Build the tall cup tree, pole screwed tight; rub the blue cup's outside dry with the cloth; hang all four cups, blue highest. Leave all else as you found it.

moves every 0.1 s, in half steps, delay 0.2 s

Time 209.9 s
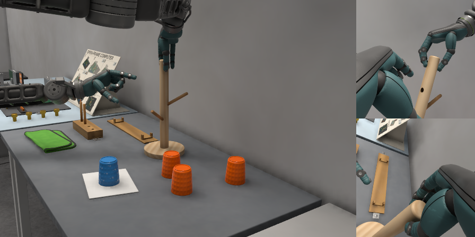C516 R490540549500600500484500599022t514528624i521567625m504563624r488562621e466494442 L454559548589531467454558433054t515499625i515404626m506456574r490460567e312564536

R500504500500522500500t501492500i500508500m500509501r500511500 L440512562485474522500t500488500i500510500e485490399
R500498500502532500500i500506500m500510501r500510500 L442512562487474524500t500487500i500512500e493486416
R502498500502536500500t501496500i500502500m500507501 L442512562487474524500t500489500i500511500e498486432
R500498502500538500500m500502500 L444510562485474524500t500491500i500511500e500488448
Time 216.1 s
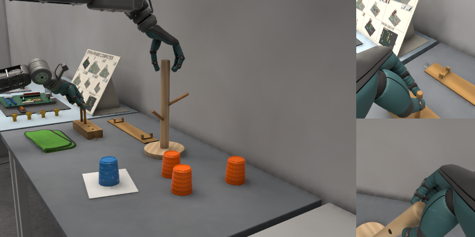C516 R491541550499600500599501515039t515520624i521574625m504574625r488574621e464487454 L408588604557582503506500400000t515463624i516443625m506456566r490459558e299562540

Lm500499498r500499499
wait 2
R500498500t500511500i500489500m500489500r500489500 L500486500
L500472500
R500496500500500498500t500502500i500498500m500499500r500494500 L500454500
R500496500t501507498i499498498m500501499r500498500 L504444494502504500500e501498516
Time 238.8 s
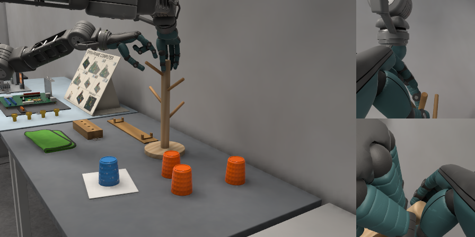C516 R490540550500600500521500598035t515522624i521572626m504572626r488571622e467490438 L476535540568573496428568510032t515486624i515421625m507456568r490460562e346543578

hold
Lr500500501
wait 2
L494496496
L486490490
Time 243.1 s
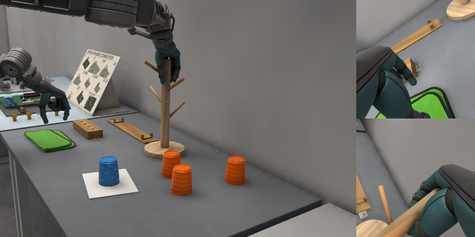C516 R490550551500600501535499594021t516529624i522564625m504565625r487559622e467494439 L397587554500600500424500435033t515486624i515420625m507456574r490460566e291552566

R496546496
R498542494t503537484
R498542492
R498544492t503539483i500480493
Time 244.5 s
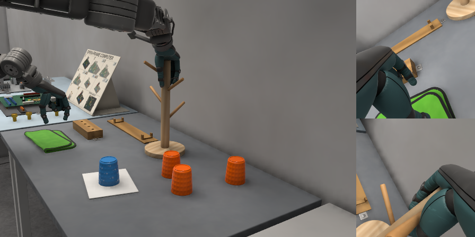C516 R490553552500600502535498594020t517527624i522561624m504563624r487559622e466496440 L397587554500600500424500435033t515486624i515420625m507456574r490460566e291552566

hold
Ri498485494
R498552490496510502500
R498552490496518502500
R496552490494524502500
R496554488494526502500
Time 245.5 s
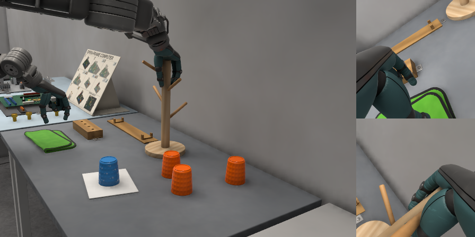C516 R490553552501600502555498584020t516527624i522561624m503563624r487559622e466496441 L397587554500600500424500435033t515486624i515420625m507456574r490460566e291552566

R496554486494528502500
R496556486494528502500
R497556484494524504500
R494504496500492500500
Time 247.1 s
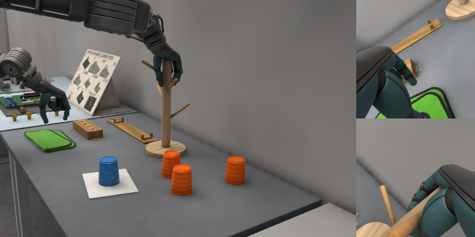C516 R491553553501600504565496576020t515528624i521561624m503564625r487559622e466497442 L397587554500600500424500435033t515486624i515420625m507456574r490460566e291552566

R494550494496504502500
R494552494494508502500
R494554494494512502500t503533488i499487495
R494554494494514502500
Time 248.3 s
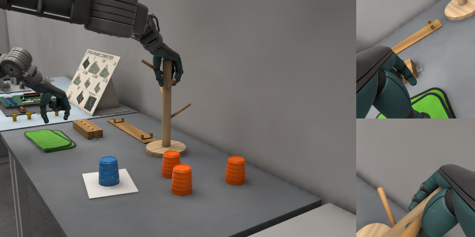C516 R491553555502600505578495562020t513528624i521560624m503565625r487559622e465499445 L397587554500600500424500435033t515486624i515420625m507456574r490460566e291552566

hold
Rt503531487i499484493m501489495
hold
R498506500500500500500t502525491i500487496m501491497
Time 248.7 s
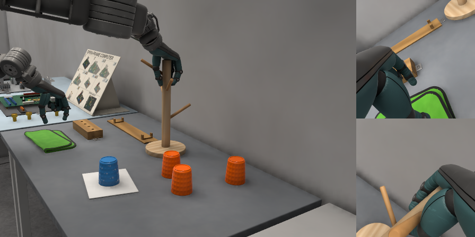C516 R490553554502600505577496563020t515529624i521561625m503565626r487559622e465499445 L397587554500600500424500435033t515486624i515420625m507456574r490460566e291552566

R500504500500498500500t501510498i500495499m501496499
R498504500500496500500t500499500i500501500m500501500r500501500
R498502500500494500500t500497500i499503500m500503500r500503500
R498500500500494500500t500496500i500505500m500505500r500506500
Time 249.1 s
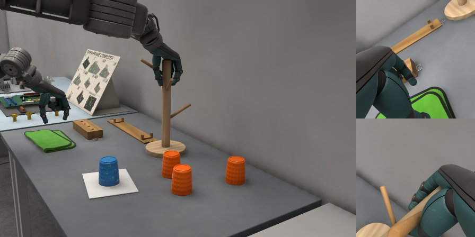C516 R490553554502600505576496564022t515527624i521562625m503566626r487560622e465499445 L396587554500600500424500435033t515486624i515420625m507456574r490460566e291552566

R500494500500490500500t500486499i500517500m500514499r500517500
R500484500500484500500t500475499i500527500m501523499r500523501
R502468500500474498500t500480500i500522500r500519501
R502456500500470498500r500515499
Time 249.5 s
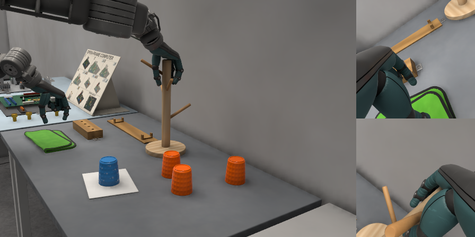C516 R490552554501600505571496570052t515513624i521579625m503581625r487576622e465498444 L396587554500600500424500435033t515486624i515420625m507456574r490460566e291552566

R502438500500478500500m500503500r500509499
R500426498e506462494
R498416498
R496416494
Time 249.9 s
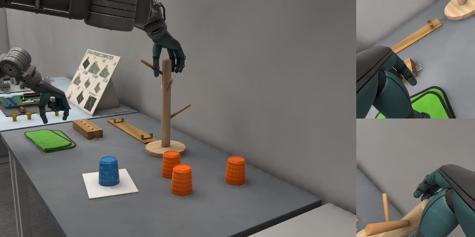C516 R490540554501600505560496580074t515502624i521591625m504591625r487591622e467493441 L396587554500600500424500435033t515486624i515420625m507456574r490460566e291552566

R485436463500502500500
R472460429502504498500
R461482405502506498500e505488406
R457488400502506498500
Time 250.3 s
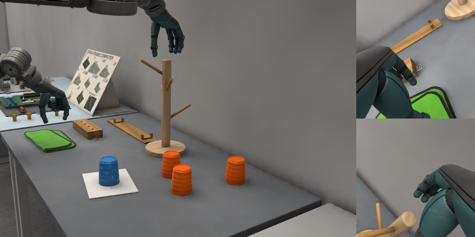C516 R487526547501600506561495579074t515502624i521591625m504591625r487592622e468488434 L396587554500600500424500435033t515486624i515420625m507456574r490460566e291552566

R457494400502506498500
R459500401502506498500
R461520403
R465540409500500498500
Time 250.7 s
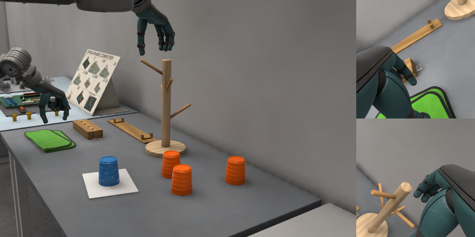C516 R479525527504600508564491576074t515502624i521591625m504591625r487592622e467487413 L396587554500600500424500435033t515486624i515420625m507456574r490460566e291553566

R471562419500496498500
R474576427502494498500e465516419
R478584431502492498500e463512425
R478586433500492498500
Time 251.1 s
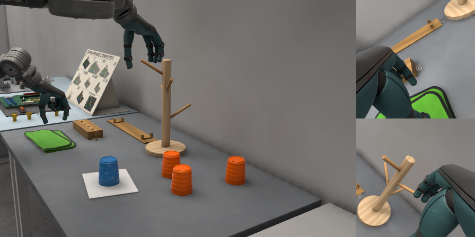C516 R473536510506599509563489577074t515502624i521591625m504591625r487592622e461490395 L396587554500600500424500435033t515486624i515420625m507456574r490460566e291552566

R478588433500492498500
R478584435502492498500
R478584433502492498500
R476584433500494498500
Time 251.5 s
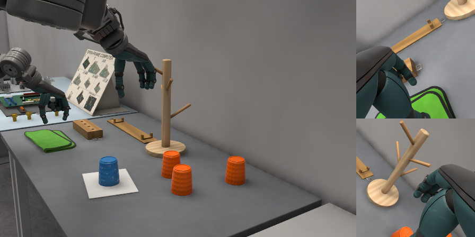C516 R469553496507599511558487580074t515502624i521591625m504591625r487592622e452493382 L396587554500600500424500435033t515486624i515420625m507456574r490460566e291552566

R470582433500494498500
R464578431502494500500
R460576431502492500500
R458574433500494498500
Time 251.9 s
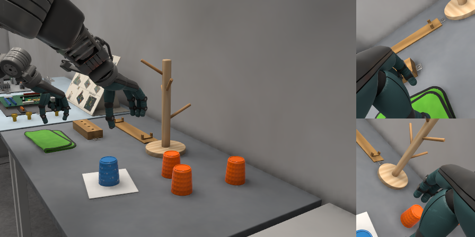C516 R463570483508599512555486583074t515502624i521591625m504591625r487592622e444492372 L396587554500600500424500435033t515486624i515420625m507456574r490460566e291552566

R464562443500494498500
R472548455
R485526473500498500500
hold
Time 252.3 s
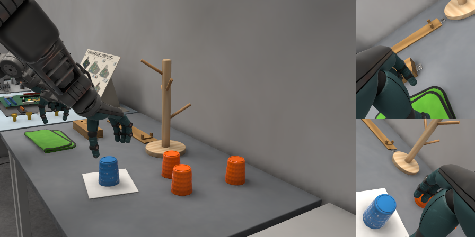C516 R456582471508599513551485585074t515502624i521591625m504591625r487592622e439491366 L396587554500600500424500435033t515486624i515420625m507456574r490460566e291552566

hold
hold
hold
hold
Lt500502501i500497501m500500504
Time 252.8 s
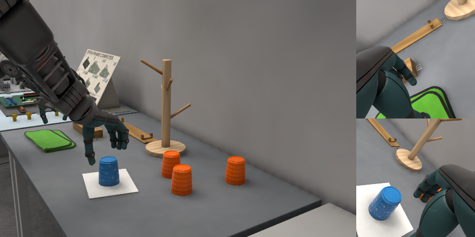C516 R455583469508599513551485585074t515502624i521591625m504591625r487592622e438491366 L396587554500600500424500435033t515486624i515420625m507456574r490460566e291552566

Lt500510501i502489501m499497520r500501511
Lt500519500i504481500m498475542r498492536
Lt500522498i505481498m498451544r497458553
Lt500516497i504486497m499443528r497441543
Li502493498m500468509r498448518
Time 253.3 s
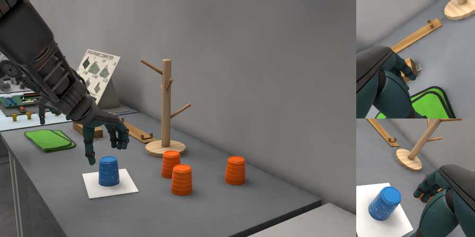C516 R455583469508599513551485585074t515502624i521591625m504591625r487592622e438491366 L396587554500600500424500435071t515504625i519401626m504434617r488451605e291552566

Lm500482500r501470501
Lr501486498
hold
Lm500498500
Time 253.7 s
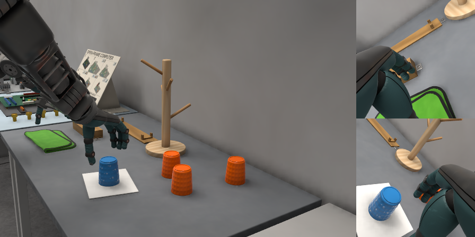C516 R455583469508599513551485585074t515502624i521591625m504591625r487592622e438491366 L396587554500600500424500435096t515512623i521394624m504396625r487396623e291552566

hold
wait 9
R500502506498492500500i500501500m500501500r500501500 L500508500t500484502i500515502m500510500r500509500
R500504514498482500500 L502518500t500481502i500517502m500512500r500512500
R499504522496472500500 L504528500t500484501i500514501m500512500r500510499
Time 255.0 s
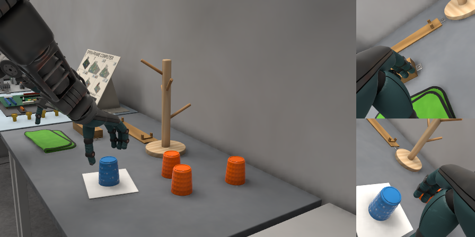C516 R455584470508599512549485586075t515502624i521591625m504591625r487592622e439491366 L396588554500600500424500435096t515508623i521398625m504396625r488396622e291552566

R499504526494468502500 L506532500t500495500i500510500m500512500r500510499
R499504530492464502500 L504534500t500495500i500503500m500511500r500511500
R499504530492464502500 L504532500i500503500m500505500r500505500
R499504530492464500500 L502530500t500499500i500499500m500499500r500505500
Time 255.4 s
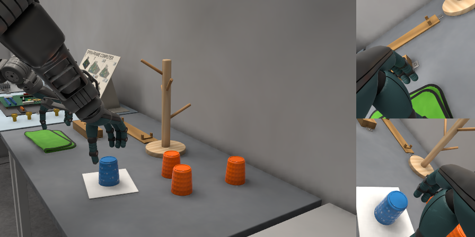C516 R454585475504599510530489595075t515502624i521592625m504592625r487593622e442493369 L397594554500600500424500435064t515493624i521415626m504413625r488411621e291553565

R499504530494464500500e535500537 L502528500t501492500i500505500m500501500
R499504530494462500500e537498541 L500524500t500499500i500502500m500503500
R501504530492462502500e537500543 L502522500t500492500i500504500
R497508530492464502500 L502520500t500503500i500499500
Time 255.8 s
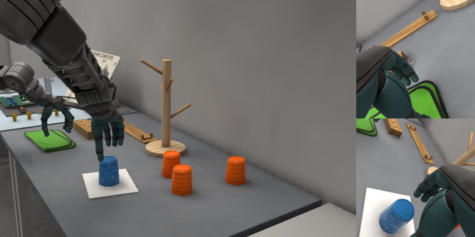C516 R454585482502600505501495600075t515502624i521592625m504592625r487593622e448494376 L398600554500600500424500435056t515487625i521417626m504416625r488416621e291553564

R497512530492464502500 L500518500
R497530522494472502500 L500518500
R497548516496482500500 L500518500
R498560506498492500500 L500518500
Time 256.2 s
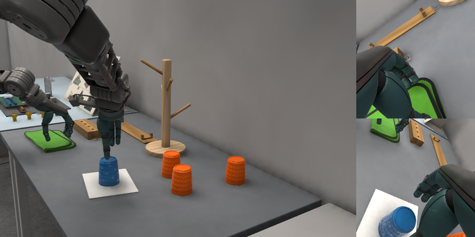C516 R454588486500600501480499598075t515502624i521592625m504592625r487593622e455495386 L398603554500600500424500435058t515489625i521417626m504417625r488416621e290553563

R498558502500496500500 L498516500
R500546500 L500514500
R500534500 L500510500
R500518500 L500506500
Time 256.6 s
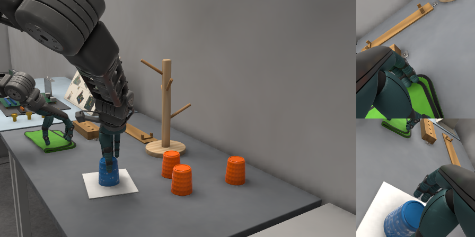C516 R453600487500600500476500597075t515502624i521592625m504592625r487593622e457500391 L398607554500600500424500435058t515490625i521417626m504417625r488416621e290554562

R500508498
hold
hold
hold
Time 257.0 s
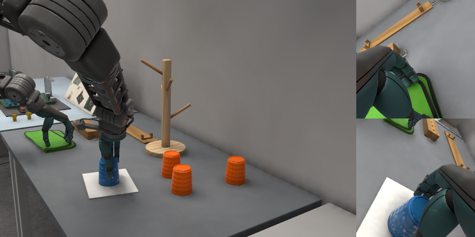C516 R453602487500600500476500597075t515502624i521592625m504592625r487593622e457502392 L398608554500600500424500435058t515490625i521417626m504417625r488416621e290554562

L500504500
L500506500
L500510500
L500510500
L500512500
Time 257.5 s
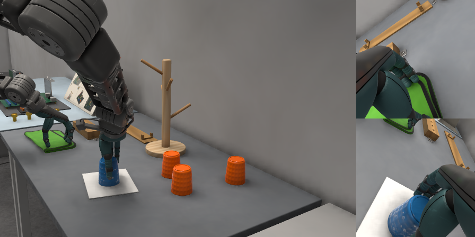C516 R453602487500600500476500597075t515502624i521592625m504592625r487593622e457501392 L398608554500600500424500435058t515490625i521417626m504417625r488416621e290554562

L500514500
L500514500
L500498500
hold
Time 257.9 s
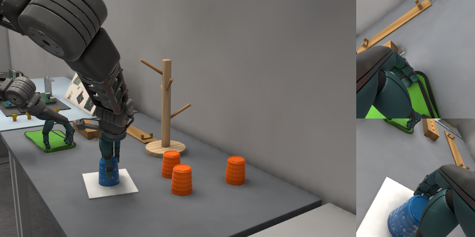C516 R453602487500600500476500597075t515502624i521592625m504592625r487593622e457501392 L398610554500600500424500435058t515490624i521417626m504417625r488416621e290554562

Lt500499500m500499501
hold
Li501499499
Lm500499500
